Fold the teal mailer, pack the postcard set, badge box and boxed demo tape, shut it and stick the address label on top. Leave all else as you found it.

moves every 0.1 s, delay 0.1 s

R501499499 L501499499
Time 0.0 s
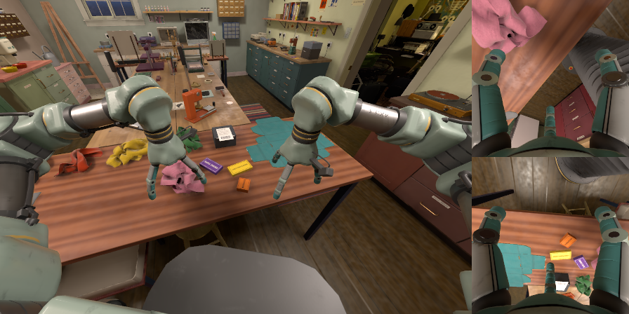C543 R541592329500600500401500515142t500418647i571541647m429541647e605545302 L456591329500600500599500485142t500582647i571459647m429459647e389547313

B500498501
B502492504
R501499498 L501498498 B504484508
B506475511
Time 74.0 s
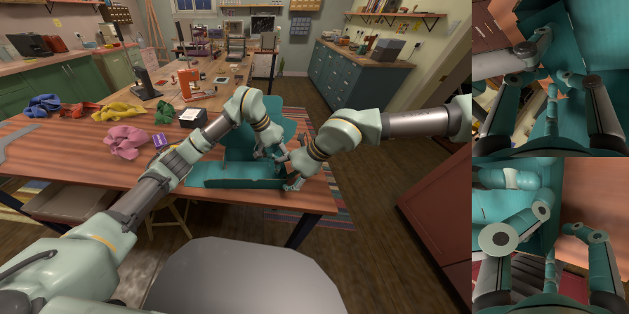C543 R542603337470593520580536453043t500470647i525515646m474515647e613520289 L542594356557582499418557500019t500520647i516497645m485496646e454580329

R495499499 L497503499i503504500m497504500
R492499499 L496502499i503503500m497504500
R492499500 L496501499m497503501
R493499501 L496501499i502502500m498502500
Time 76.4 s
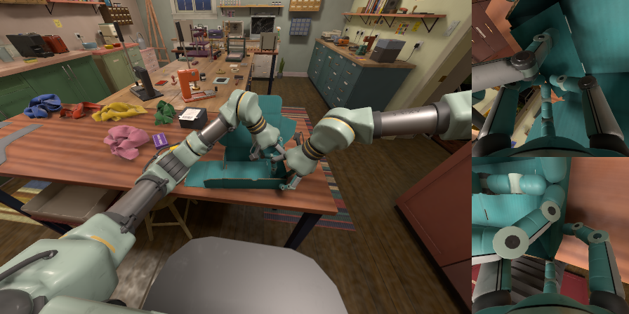C543 R539603339470593520580536453044t500470647i525515646m473515647e610520291 L539596357557582499418557500010t500507641i509486644m493486643e452583329

Rm506495498 L491480499501504502500t500516505i511501502m488500503
Rm507496498 L477468497504512503500t500516505i513496504m485498504
L466468496509524506500t500511503i513496503
Rm502499499 L466477493514536509500i507498502
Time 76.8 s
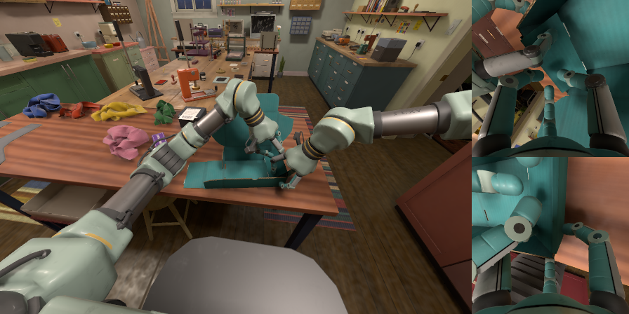C543 R539603338470593520580536453041t500470647i525515646m478512646e610520290 L535588356555584497417555509029t500523646i518488646m482488646e449577330

L470489493517544511500i503500500
Rm500501500 L473494493517547511500
Rm499501500 L473495493517548511500
Rm498502500 L473495492518548511500
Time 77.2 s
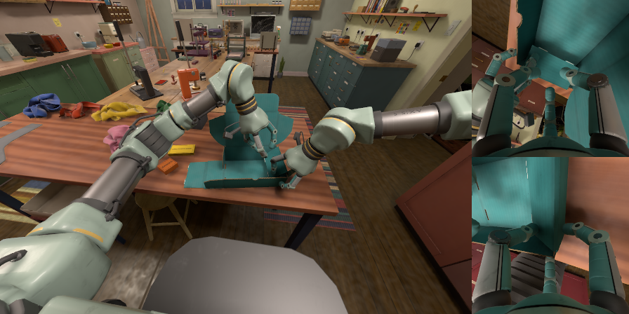C543 R539603338470593520580536453041t500470647i526515646m478512646e611520290 L523585353539592489430537562036t500526647i523487646m478487647e443562333

Rm498502500 L472495492518548512500e492466500
Rt500502500m497502501 L472495491518548512500
L472495491518548512500
L472497491518549511500
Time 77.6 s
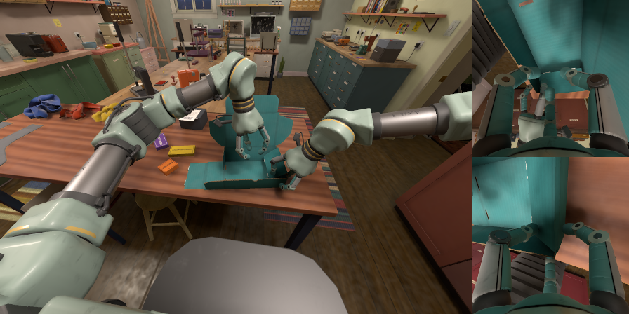C543 R539604338470593520580536453043t500470647i526515646m476514646e611520291 L513585351519598494477510597036t500526647i523487646m478487647e439550333

Rt500502499 L469500492518548511500
Ri500499500 L464504494518548511500
L458514499514538509500
L456524505509525506500
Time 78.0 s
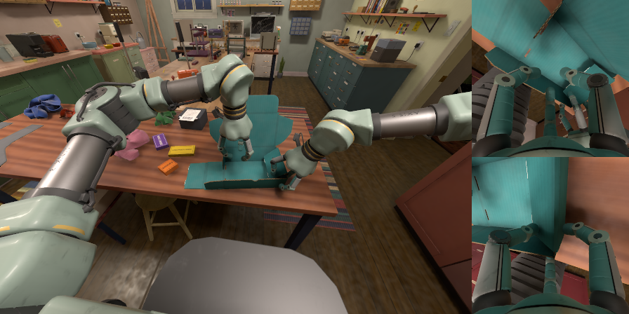C543 R539604339470593520580536453043t500470647i526515646m475514646e611520291 L498586349505599512542487590036t500526647i523487646m478487647e427539331

Ri499499500 L465524507504511503500
L481514504
L494504500
L500499499
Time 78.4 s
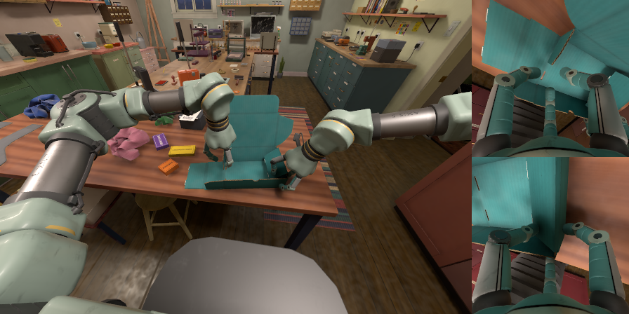C543 R540604339470593520580536453043t500471646i526516647m475514646e611520291 L490593351504599515551485585036t500526647i523487646m478487647e419542329

Ri499498500 L501498499500500500500
hold
Lt500498500m500501500
Ri499498500 L499505503500498500500t500494500i496502500m504503500
Rt500502500 L498516510501496501500
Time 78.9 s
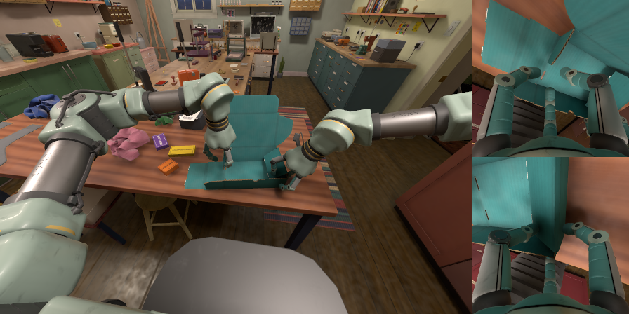C543 R539604339470593520580536453043t500470646i526515647m475514646e611520291 L489593352504599515551485585036t500526647i523487646m478487647e419542329

L498526515501495501500t500494500i496502500m504502500
L498530516t500494500i496502500m504502500
L499529512500497500500t500494500i496502500m504502500
L500526507500497499500t500494500i496502500m504503500
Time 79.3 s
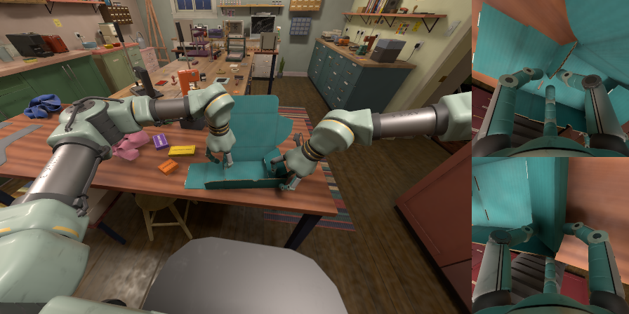C543 R539604339470593520580536453043t500471647i526515647m475514646e611520291 L489602357502599516547485587023t500517647i518490646m483490647e420549330

L503519503500493499500t500494500i496503500m504503500
L505511502500489498500t500494500i496503500m505503500
L506503501500486498500t500494500i496503500m505502500
L506500500500486497500t500494500i496502500m505502500
